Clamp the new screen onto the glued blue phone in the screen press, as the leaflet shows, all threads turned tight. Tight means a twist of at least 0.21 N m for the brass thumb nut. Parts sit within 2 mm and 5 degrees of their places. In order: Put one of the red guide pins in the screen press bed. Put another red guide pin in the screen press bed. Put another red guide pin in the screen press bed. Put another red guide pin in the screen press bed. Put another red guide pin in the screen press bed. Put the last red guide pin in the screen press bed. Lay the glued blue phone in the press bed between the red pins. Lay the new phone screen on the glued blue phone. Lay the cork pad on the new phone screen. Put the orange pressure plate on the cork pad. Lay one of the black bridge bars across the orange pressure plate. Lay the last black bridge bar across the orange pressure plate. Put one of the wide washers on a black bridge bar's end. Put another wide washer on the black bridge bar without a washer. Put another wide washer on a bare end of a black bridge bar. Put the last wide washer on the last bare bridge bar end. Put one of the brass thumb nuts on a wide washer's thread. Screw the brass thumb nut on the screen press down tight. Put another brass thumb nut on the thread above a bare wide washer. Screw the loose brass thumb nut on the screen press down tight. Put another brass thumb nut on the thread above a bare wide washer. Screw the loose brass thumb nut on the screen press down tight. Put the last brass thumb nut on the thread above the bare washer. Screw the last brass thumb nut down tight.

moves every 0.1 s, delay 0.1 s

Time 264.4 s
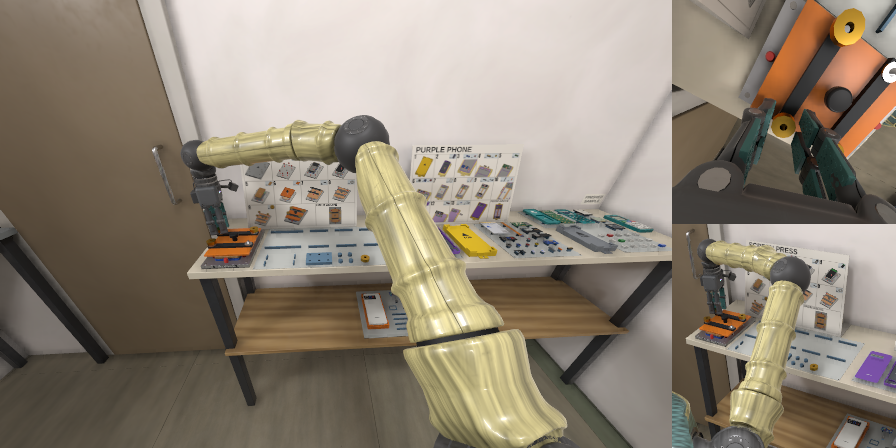C530 R401595414500600500540500408032e513524373 E465528

R500501500499446500500e505516509
R500500500500446500500
R499500500500446500500e503514507
R500500500500447500500
R500500500499448500500e503513506
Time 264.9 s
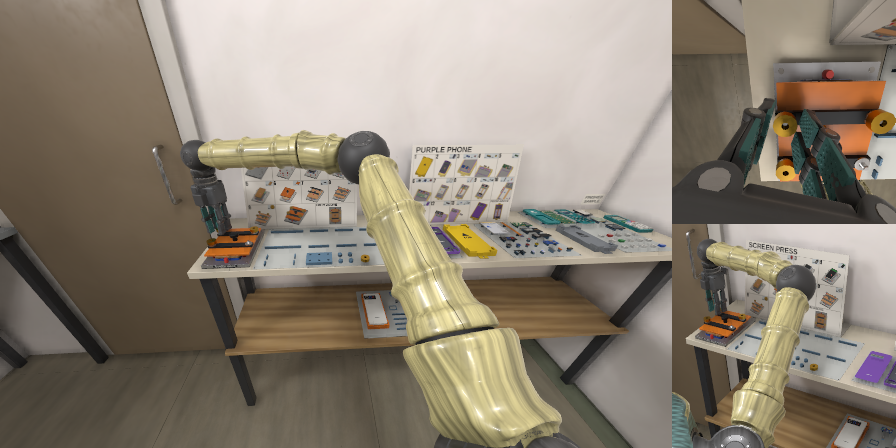C530 R401595414500600499599500486032e515532377 E465528

R499499499499448500500
R499500499500449500500e502513506
R500500499500459500500
R500501500499472500485
R500500500500486500500
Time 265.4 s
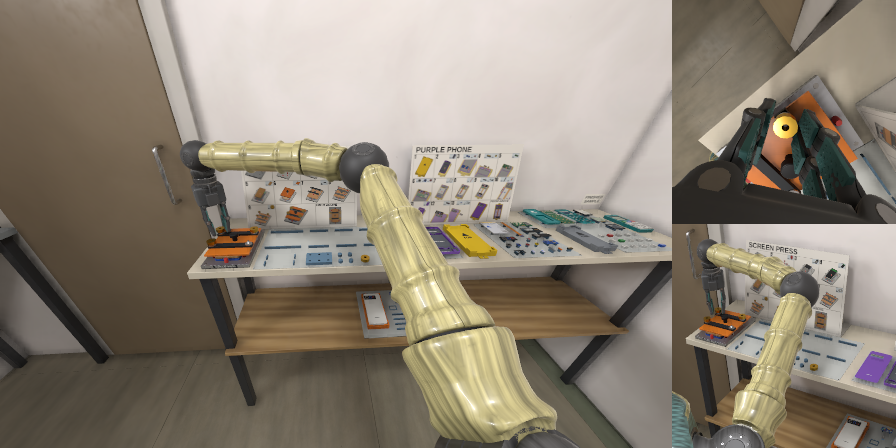C530 R401595414500600499575500566032e516538380 E465528

R500499500500498500500
R499499499500510501500
R499499499500521500500
R499499499500534500493e499494497
R499499499500546500504
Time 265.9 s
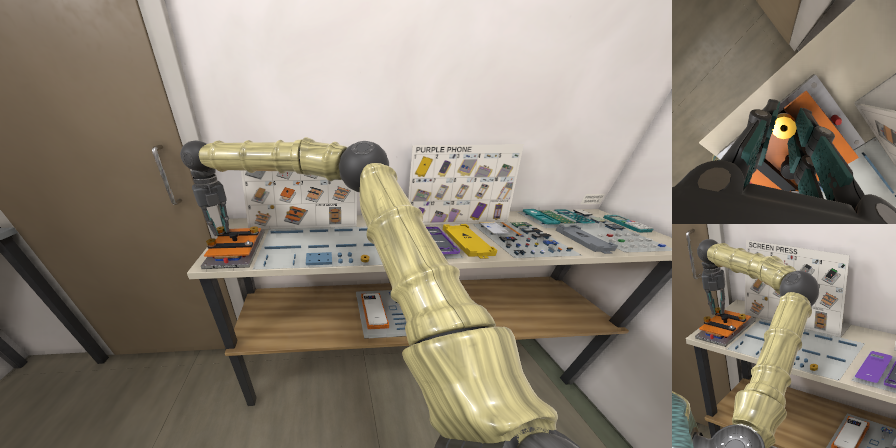C530 R401595414500600499584500554023e516537380 E465528

R499499499501552500500e499489495
R499499499501553500500
R499499499500553500500e498488494
R499499499500553500500
R499499499501553500500e497487493
